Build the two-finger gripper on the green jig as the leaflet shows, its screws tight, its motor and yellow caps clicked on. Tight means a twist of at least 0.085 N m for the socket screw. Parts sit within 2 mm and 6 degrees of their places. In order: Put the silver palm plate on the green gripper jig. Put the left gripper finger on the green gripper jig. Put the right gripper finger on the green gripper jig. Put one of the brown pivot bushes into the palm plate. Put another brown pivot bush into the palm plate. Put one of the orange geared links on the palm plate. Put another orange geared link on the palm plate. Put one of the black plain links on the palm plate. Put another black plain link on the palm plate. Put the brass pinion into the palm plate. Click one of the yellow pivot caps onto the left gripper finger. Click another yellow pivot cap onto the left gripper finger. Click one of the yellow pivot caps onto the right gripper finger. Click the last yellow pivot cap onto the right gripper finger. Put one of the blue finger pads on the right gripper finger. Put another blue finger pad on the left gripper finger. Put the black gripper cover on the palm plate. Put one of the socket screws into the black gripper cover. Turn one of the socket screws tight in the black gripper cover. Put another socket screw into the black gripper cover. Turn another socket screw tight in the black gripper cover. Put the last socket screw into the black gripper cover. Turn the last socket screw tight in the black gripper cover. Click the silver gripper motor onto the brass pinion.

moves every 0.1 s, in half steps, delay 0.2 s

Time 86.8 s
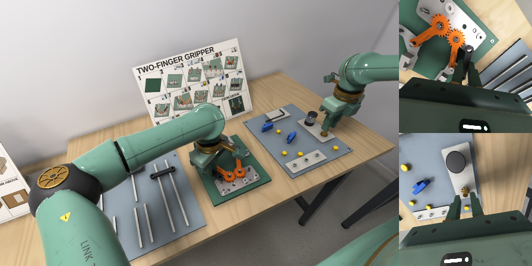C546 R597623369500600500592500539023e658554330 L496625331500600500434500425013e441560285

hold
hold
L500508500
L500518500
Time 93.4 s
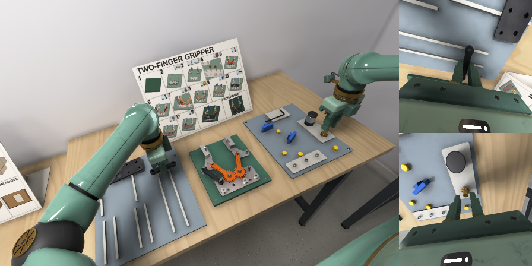C546 R597623369500600500592500539023e658554330 L459625337501600501458500591013e431577271

L620498510499444498500
L620496510499444498500
L621496511499444498500
L621496511500444500500
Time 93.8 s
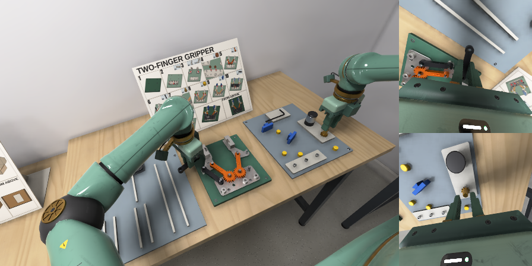C546 R597624369500600500592500539023e658555330 L481624340500600500428500570013e439575281

L621496511502444499500
L614496510501446497500
L601498509501452497500e573490537
L581500508502462499500
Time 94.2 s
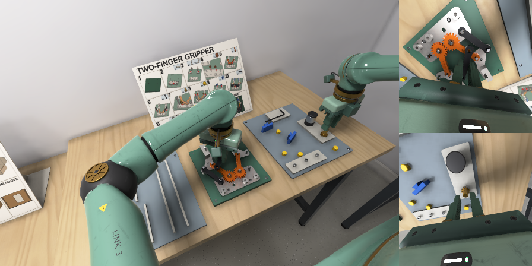C546 R597623369500600500592500539023e658555330 L507624342500600500406500535013e454569293

L553506504502476499500
L529510501501486497500
L509508501
hold
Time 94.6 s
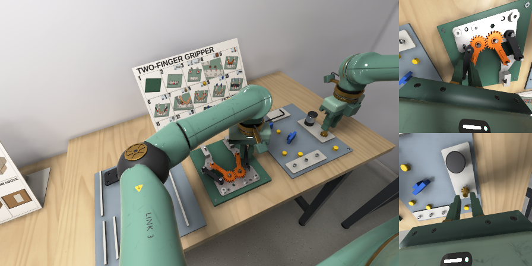C546 R597623369500600500592500539023e658554330 L525624343500600500400500507013e467567299

hold
hold
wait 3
L502506499501500502500
L502510499
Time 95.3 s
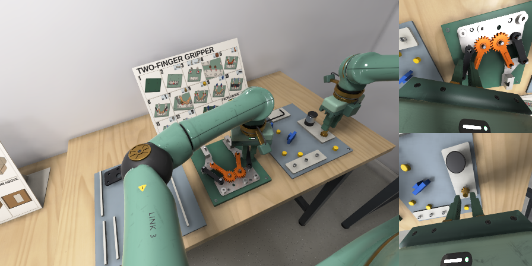C546 R597623369500600500592500539023e658554330 L526625344501600500400501505013e468568300

L500508500
L499502498500502500500
hold
L500498500
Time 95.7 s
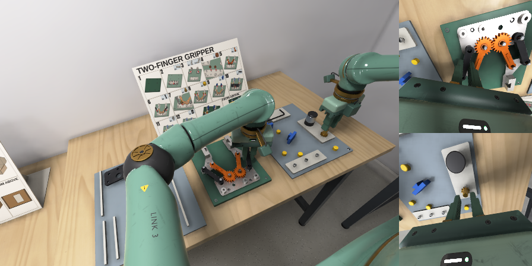C546 R597623369500600500592500539023e658554330 L526627344500600500400500505013e468569300

L500500500
L500506500
L500516500
L500520500
L499520498
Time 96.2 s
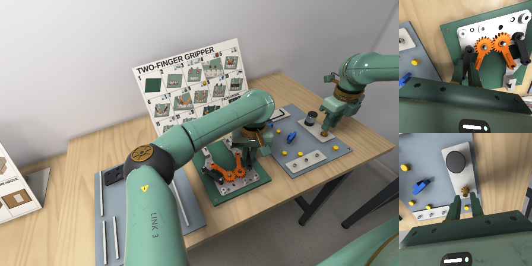C546 R597623369500600500592500539023e658554330 L526628344500600500400500505013e469569300

L499512498
hold
hold
L500502500
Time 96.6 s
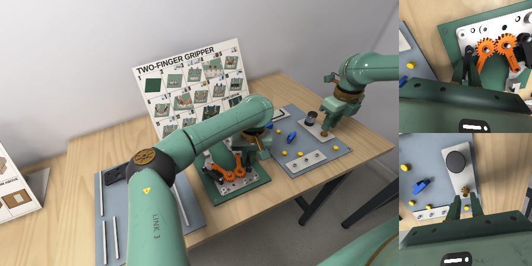C546 R597623369500600500592500539023e658554330 L526631344500600500400500505013e469571299

L500500500500500500514
L500500500500500500507
hold
hold
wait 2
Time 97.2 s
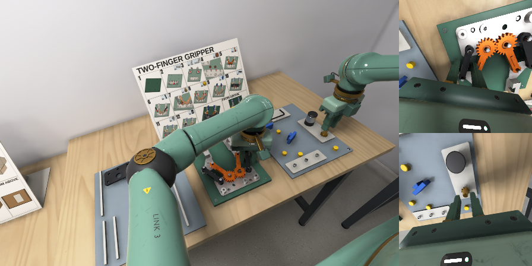C546 R597623369500600500592500539023e658554330 L526631344500600500400500505027e469571299

hold
hold
R499502498 L499494498
R500512500 L499478498
R499524503 L499460498
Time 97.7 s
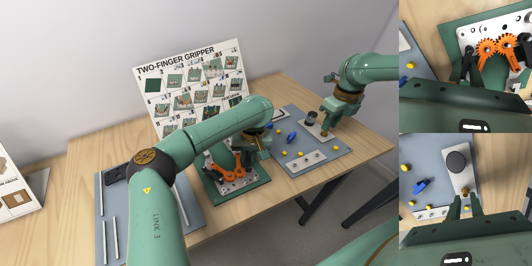C546 R597623369500600500592500539023e658554330 L526631344500600500400500505020e469571299

R499526503 L493444499500502500500
R500522500 L478436498500506500540
L441450498502518499540
R499502498500500500477 L403472496503528501529
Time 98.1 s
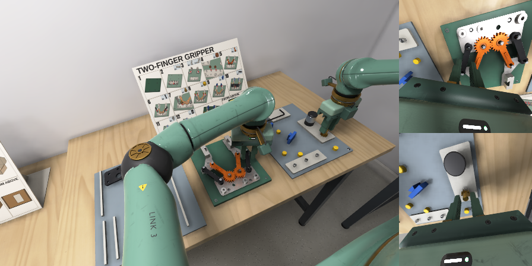C546 R597628369500600500592500539023e657556331 L525623344500600500400500506020e468566300

L382494496502534499500e416520457
L376508496502536499500e416532448
R500488500 L373512495502538499500e423534443
R500478500 L370510494503538501500e430532440
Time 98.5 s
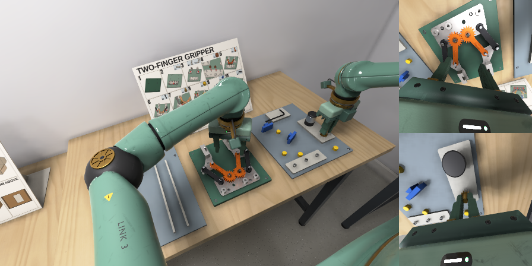C546 R597629369500600500592500539011e657556331 L508617343501600502403501524064e454565293

R499476498 L372512494503538501500
R501482497 L371512496502538499500
R502490499 L374512497502538499500
L373512495504538498500
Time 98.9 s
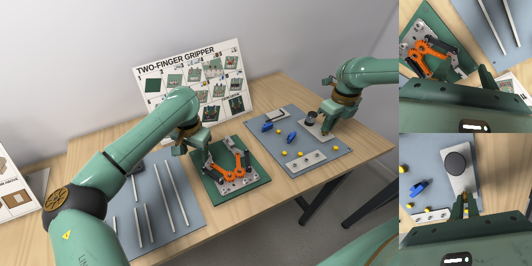C546 R597626369500600500592500539011e657555331 L480619343503600504414500550064e438572281

R499498498 L373512495504536498500
L373510495504536498500
L373510495502538499500
L377512496501538497500
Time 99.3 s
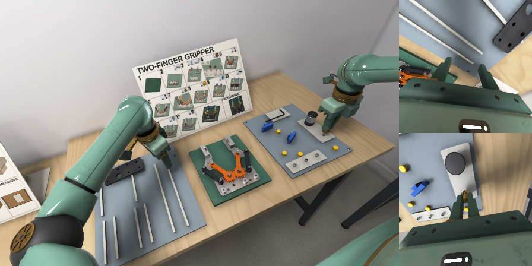C546 R597625369500600500592500539011e657555331 L453622342506600505431501572064e430576270

L389510498501534497500
L409510498502528499500
L441514498503518501500
L471518499503508501500
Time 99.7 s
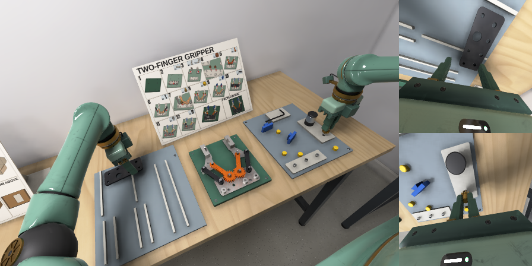C546 R597625369500600500592500539011e657555331 L427624341511599504453502588064e429577268

L492510501501502502500
hold
L501500502501500502500
hold
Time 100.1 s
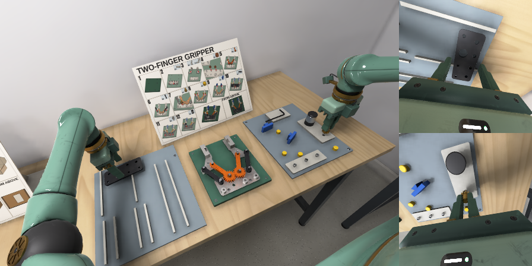C546 R597625369500600500592500539011e657555331 L418628341511599504460501592064e430578269

hold
L502498499
hold
hold
hold
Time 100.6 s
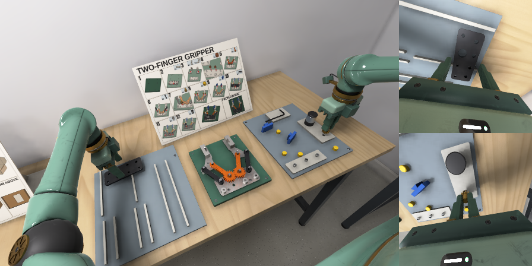C546 R597625369500600500592500539011e657555331 L418628341510599504460500592064e430578269

R491490495
R480482489501498502500e493486505
R455484475500496500500
R429488462500494500500
R409492451500492500500
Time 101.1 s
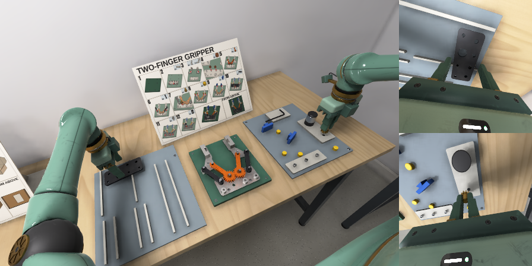C546 R594623367500600500592500540011e657554331 L418628341510599504460500592064e430578269

R398490444500490500500
R394490440500490500500
R392490440500490500500
R392492440499492503500
